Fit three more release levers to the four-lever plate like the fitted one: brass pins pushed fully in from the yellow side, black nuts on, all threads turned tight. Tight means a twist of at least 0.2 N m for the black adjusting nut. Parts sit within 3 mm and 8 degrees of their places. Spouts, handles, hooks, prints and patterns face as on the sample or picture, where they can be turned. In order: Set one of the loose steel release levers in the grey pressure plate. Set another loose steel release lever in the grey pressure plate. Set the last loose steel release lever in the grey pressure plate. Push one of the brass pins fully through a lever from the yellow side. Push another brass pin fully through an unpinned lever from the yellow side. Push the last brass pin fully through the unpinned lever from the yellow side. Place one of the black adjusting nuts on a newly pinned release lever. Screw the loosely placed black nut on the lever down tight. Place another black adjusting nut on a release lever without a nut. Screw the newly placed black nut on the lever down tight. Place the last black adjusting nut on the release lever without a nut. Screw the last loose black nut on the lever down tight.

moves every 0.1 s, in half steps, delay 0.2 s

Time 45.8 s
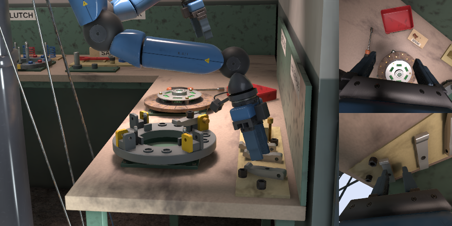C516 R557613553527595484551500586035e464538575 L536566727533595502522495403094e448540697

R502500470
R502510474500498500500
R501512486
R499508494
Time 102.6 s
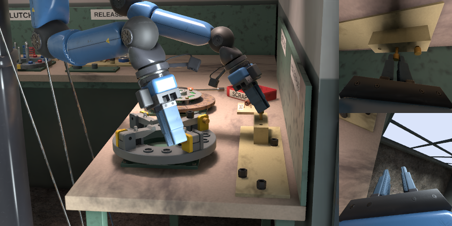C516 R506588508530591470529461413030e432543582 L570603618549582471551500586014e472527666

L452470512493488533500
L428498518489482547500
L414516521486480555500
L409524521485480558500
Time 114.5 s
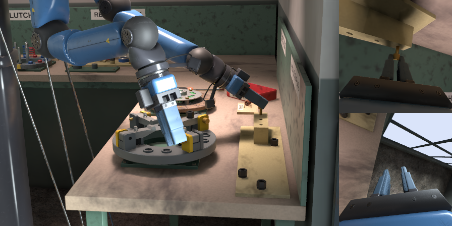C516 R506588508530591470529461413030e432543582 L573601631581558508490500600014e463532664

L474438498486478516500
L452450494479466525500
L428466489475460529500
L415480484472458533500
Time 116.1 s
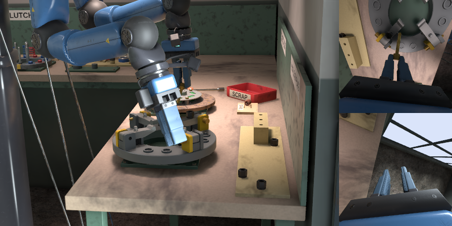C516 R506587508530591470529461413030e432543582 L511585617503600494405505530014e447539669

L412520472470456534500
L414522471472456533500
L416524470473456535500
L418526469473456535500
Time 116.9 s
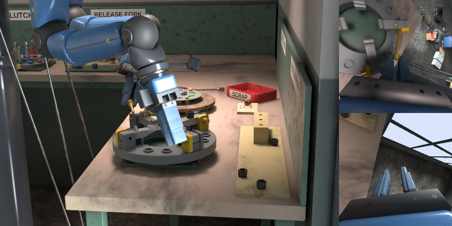C516 R506587508530591470529461413030e432543582 L473594603476580445414457474014e425543686

L454544473477462528500
L472544477480468522500
L492534481488478516500
L504518486495490507500
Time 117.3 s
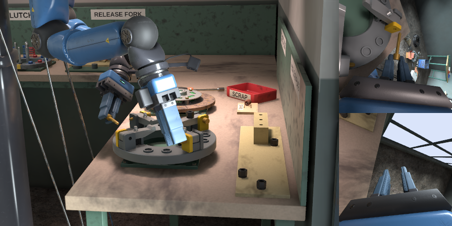C516 R506587508530591470529461413030e432543582 L459602596480561423437432463014e417543695

L504508491499496503500
hold
hold
hold
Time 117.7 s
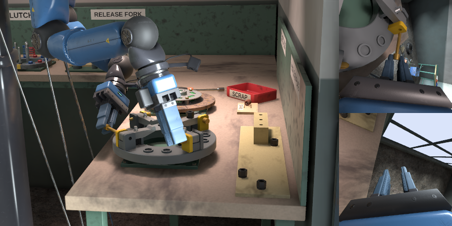C516 R506587508530591470529461413030e432543582 L459606592484555418446426461014e418543694

L501500502
hold
L503500496
L505500493
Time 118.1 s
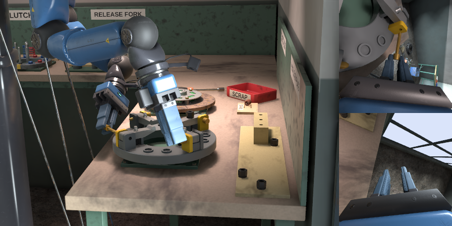C516 R506587508530591470529461413030e432543582 L459606592484555418446426461014e418543694

L506500490
L506500490
L506498490
L507498492
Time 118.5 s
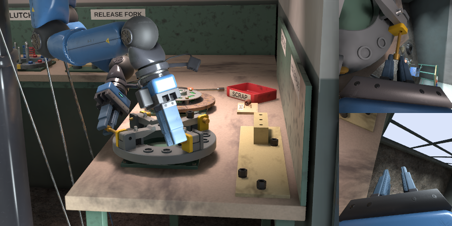C516 R506587508530591470529461413030e432543582 L460607591484555418446426461014e419543693

L507500492
L510500488
L512500484
L513500482
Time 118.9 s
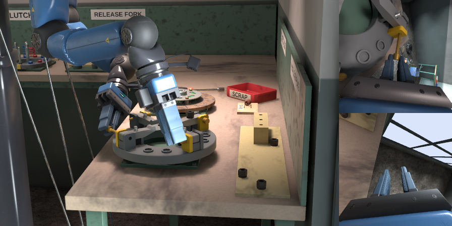C516 R506587508530591470529461413030e432543582 L460606590484555418446426461014e420543692

L516498478
L517498477
L518498474
L518498474
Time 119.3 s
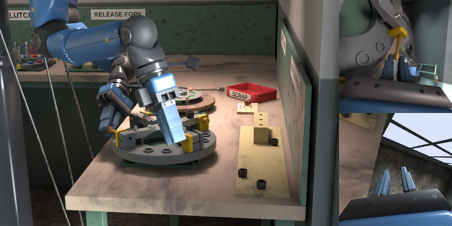C516 R505587509530591470529461413030e432543582 L461607589483555418446426461014e421543691

L518498474
L519498476
L519498476
L518498474
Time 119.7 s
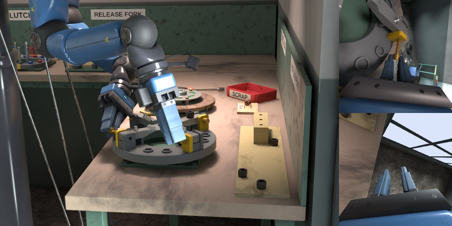C516 R506587509530590470529461413030e432543582 L462607587483555418446426461014e423543689

L518498474
L519498476
L519498476
L520498474
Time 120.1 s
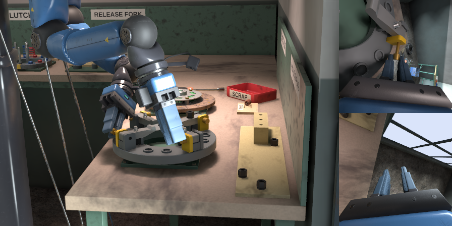C516 R506587509530591470529461413030e432543582 L464607585483555418446426461014e424543687

L518498474
L518498474
L518498474
L519498476
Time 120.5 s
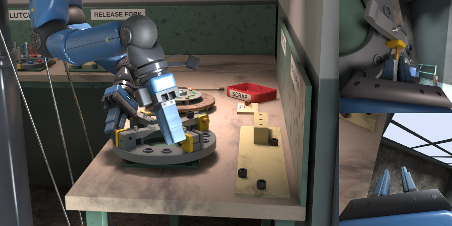C516 R505587509530591470529461413030e432543582 L465607583483555418446426461014e426543685

L519498476
L518498474497498499500
L518498474
L519498476
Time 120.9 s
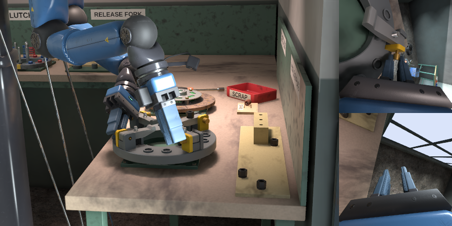C516 R505587509530590470529461413030e432543582 L467607581483555418446426461014e428543683

hold
L513498482
hold
hold
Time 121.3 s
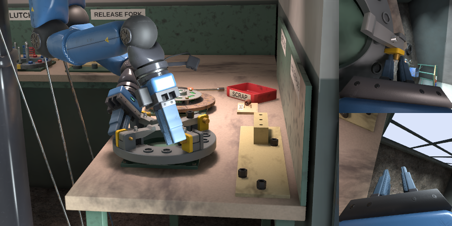C516 R506587509530590470529461413030e432543582 L468607580482555418446425462014e429543682

L509498491
L504498498499498498516
L502498499
L500498500
hold
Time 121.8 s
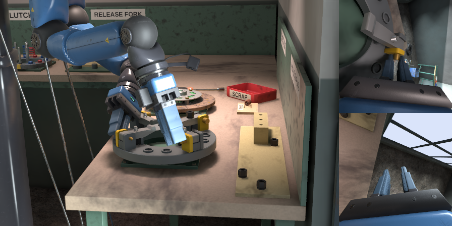C516 R506587508530591470529461413030e432543582 L468607580483555418446425461014e429543682

hold
hold
hold
hold
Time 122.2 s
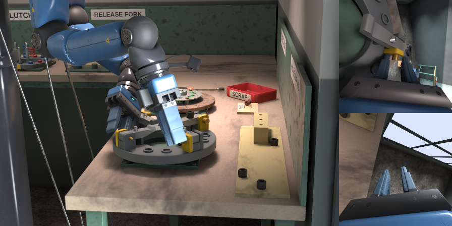C516 R506587508530591470529461413030e432543582 L468606579483554418446425462030e428543683

hold
R514502513502494504500 L494494510
R528508528504486507500 L489486522502500499500
R543518543507480512500 L496474539508500494500
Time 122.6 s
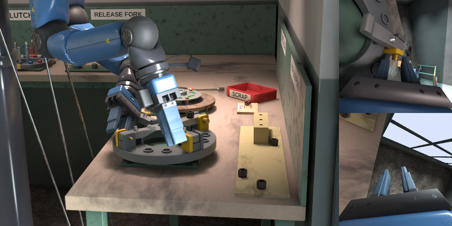C516 R506588508530591471530462413030e432543582 L468606580484554418446425462030e428543683

R555530552508474516500 L509466554514502488500
R563538559508468519500 L527462567519502481500
R568544563509466518500 L541462576524504478500
R570546563510466519500 L548462581528504476500
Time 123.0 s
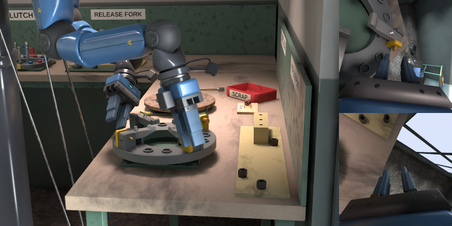C516 R517593518524595480548470418030e436543578 L468600590487562422441432456030e422543689

R568546563510466519500 L551460584529504473500
R565546563510466519500 L554460584531504472500
R563548559509468518500 L555462586531504472500
R556544554508470516500 L556462588531506472500
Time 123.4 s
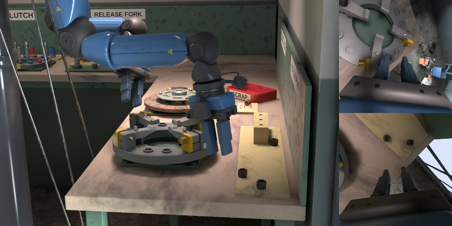C516 R532603533513599491572485432030e449542572 L478591608498578437428455446030e416543693

R547538545508474514500 L556462588529506473500
R531530529507482510500 L558462587529504473500
R517522516505490504500 L558464587531504472500
R506510508501494502500 L558466587531504472500
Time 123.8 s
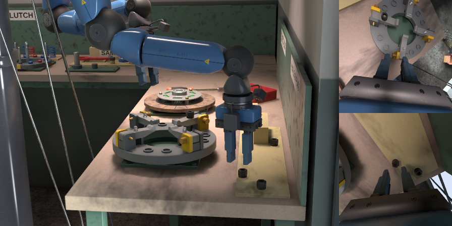C516 R543613544502600499586498449030e466537569 L490582627514589456420483442030e414542693

L557468585530504475500
L553474578526504477500
L546484569523504479500
L534498550518502483500
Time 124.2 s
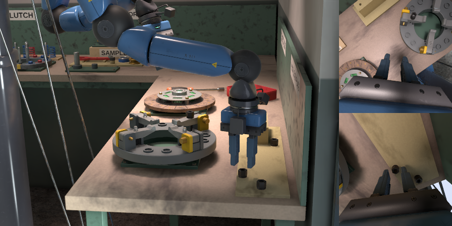C516 R545615545500600500588500452030e471535568 L503575647530592475418512444030e414542691

L522508529512502489500
L511508512
hold
hold
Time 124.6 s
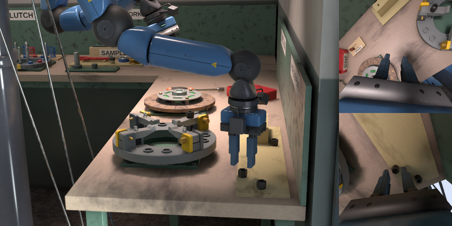C516 R545615545500600500588500452030e471535568 L509575656539591485419526448030e413542691

R498506501
R500512500
R500516500
R500518500
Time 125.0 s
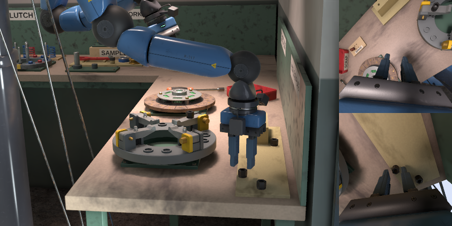C516 R544616545500600500588500452030e471535568 L509575656539591485419527448030e413542691

R500518500
R500514500
hold
hold
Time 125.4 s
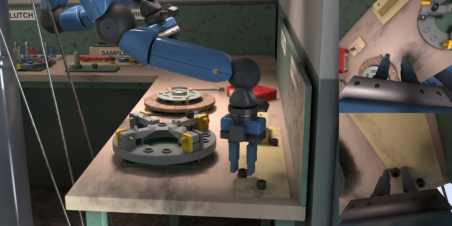C516 R545620545500600500588500452030e472534568 L509575656539591485419527448030e413542691

R500500500500502500470
hold
R500500500
hold
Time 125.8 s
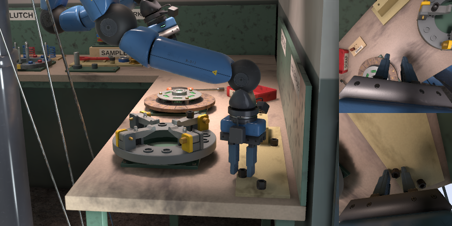C516 R545620545500600500587500451030e473534567 L509575656539591485419527448030e413542691

hold
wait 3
R500486500
R498472501500496500500
R496460505500478500500
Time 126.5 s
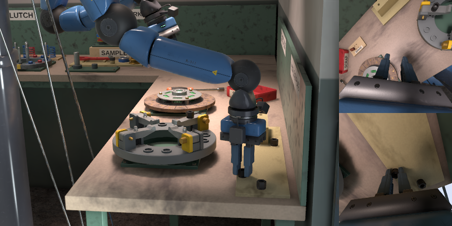C516 R545621545500600500587500451018e473534567 L509575656539591485419527448030e413542691

R491452509501456502500
R483452518501434502500
R473456530500416500500
R467460536500408500500
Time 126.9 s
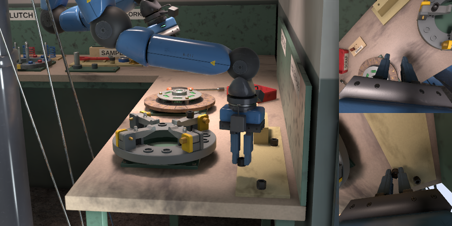C516 R544614546500600500593500462018e469536569 L509575656539591485419526448030e413542691

R463464540500406500500
R460468544501404502500
R460472544501404502500
R460474544501406502500
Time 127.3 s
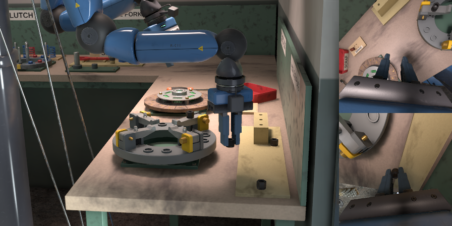C516 R537603554501600500594500534018e459540573 L509575656539591485419526448030e413542691

R458476545500406500500
R459478547500404500500
R459480547501404502500
R457482548501404502500
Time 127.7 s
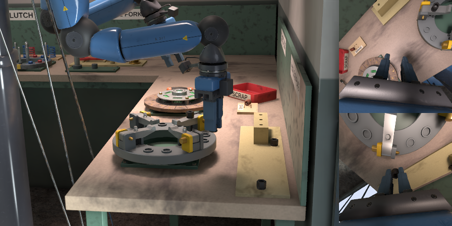C516 R529598562500600500555500583018e449542577 L509575656539591485419526448030e413542691

R457482548500406500500
R457484548500406500500
R457486548503404501500
R457486548501404502500
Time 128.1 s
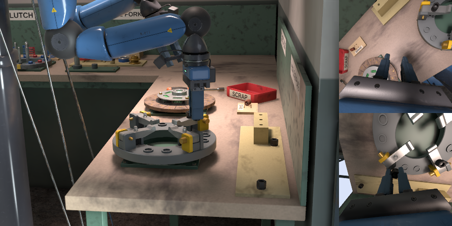C516 R518593574500600500476500597018e439543579 L509575656539591485419526448030e413542691

R457486548500404500500
R457490548500404500500
R457492548502406499500
R456492549503406501500
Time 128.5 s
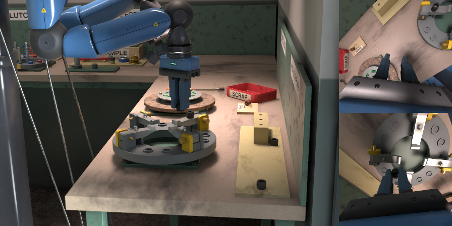C516 R508590585500600500417500555018e430543579 L509575656539591485419527448030e413542691

R456494549501404502500
R456498549500404500500
R457502548500406500500
R457508548500406500500
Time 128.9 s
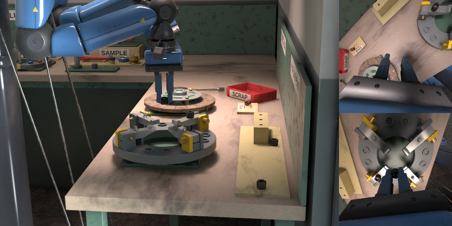C516 R498588595500600500401500485018e422542576 L509575656539591485419527448030e413542691

R461516546503408501500
R469524535503418501500
R478528523500434500500
R489526513500458500500
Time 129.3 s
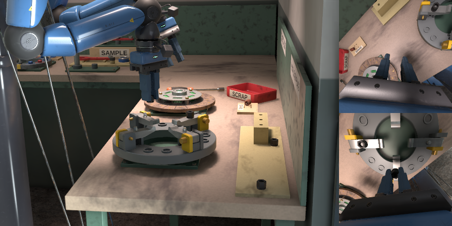C516 R489590606500600500436500423018e418541571 L509575656539591485419527448030e413542691

R496522505500480500500
R498512501502492499500
hold
hold
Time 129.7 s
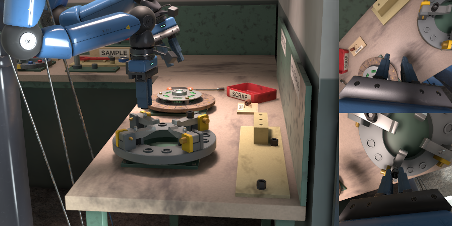C516 R486595609500600500465500406018e417541569 L509575656539591485419527448030e413542691

R500500500
R503504501498504501500
R503508501498506501500
R501510502
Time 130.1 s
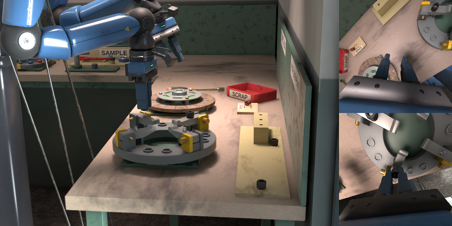C516 R486596609500600501467501406018e416541569 L509575656539591485419527448030e413542691

R500510500
R499508498
R500508500
R500506500
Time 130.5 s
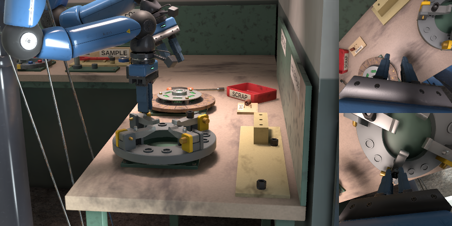C516 R486598609500600500465500406018e417541569 L509575656539591485419526448030e413542691

hold
hold
R500502500500518500500
R500500500500542500500
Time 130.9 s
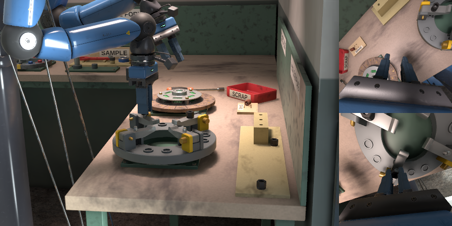C516 R486599609500600500465500406018e417541569 L509575656539591485419527448030e413542691

R500500500500570500500
R500500500500594500500
R500500500500606500500
R500500500500608500500
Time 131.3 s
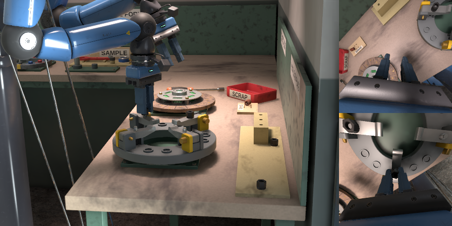C516 R486599609500600500431500428018e417541569 L509575656539591485419527448030e413542691

R500500500500608500500
R500500500500608500500
R500500500500608500500
R502500499500608500500
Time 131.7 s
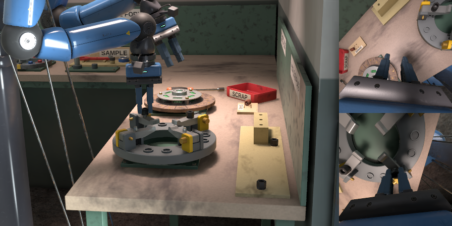C516 R486599609500600500400500502018e417541569 L509575656539591485419527448030e413542691

R502500499500608500500
R502500499500608500500
R502500499500608500500
R500500500500608500500
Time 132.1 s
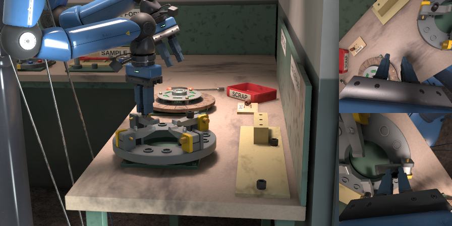C516 R486600609500600500434500575018e417541569 L509575656539591485419527448030e413542691

R500500500500608500500
R500500500500608500500
R502500499500608500500
R502500499500608500500
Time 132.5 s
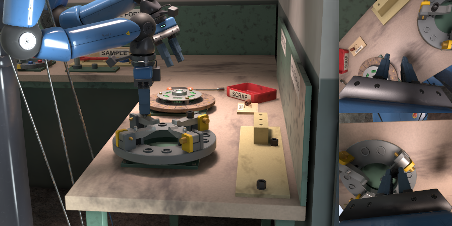C516 R486600609500600500511500599018e417541569 L509575656539591485419527448030e413542691

R502500499500608500500
R502500499500608500500
R502500499500608500500
R502500499500608500500
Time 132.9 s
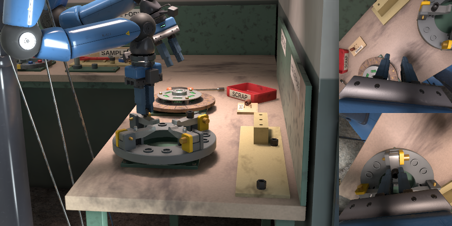C516 R486600609500600500574500567018e417541569 L509575656539591485419527448030e413542691

R500500500500608500500
R500500500500608500500
R500500500500608500500
R500500500500602500510
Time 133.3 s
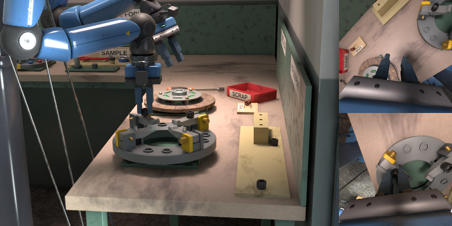C516 R486600609500600500598500481018e417541569 L509575656539591485419527448030e413542691

R500500500500566500500
R500500500500520500500
R500500500500460500500
R500500500500412500500
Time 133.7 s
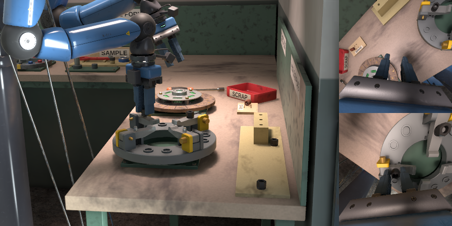C516 R486600609500600500571500430026e417541569 L509575656539591485419527448030e413542691

R500500500500390500500
R500500500500386500500
R500498500500388500500
R500498500500388500500
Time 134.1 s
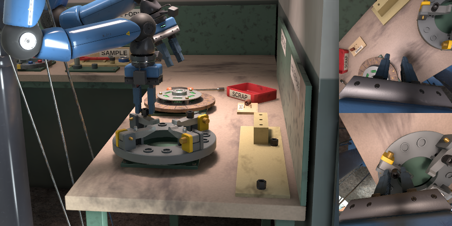C516 R486600609500600500599500487028e417541569 L509575656539591485419527448030e413542691

R500500500500386500500
R500500500500386500500
R500498500500388500500
R500498500500388500500
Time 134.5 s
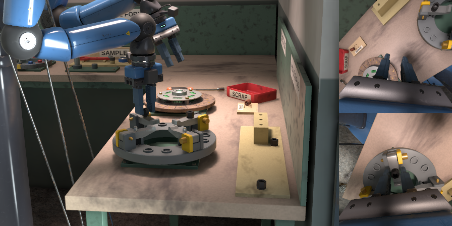C516 R486600609500600500581500558028e417541569 L509575656539591485419527448030e413542691

R500500500500386500500
R500500500500386500500
R500498500500388500500
R500498500500388500500
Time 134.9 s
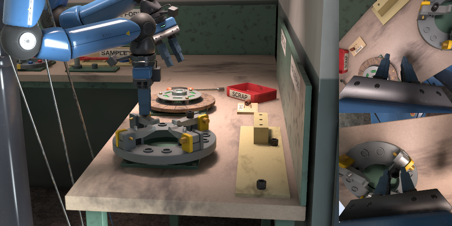C516 R486600609500600500497500600028e417541569 L509575656539591485419527448030e413542691

R500500500500388500500
R500500500500386500500
R500500500500386500500
R500500500499388498500
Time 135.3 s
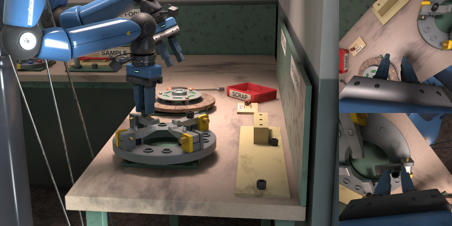C516 R486600609500600501422499563028e417541569 L509575656539591485419527448030e413542691

R500500500499388498500
R500498500500386500500
R500498500500386500500
R500500500500388500500
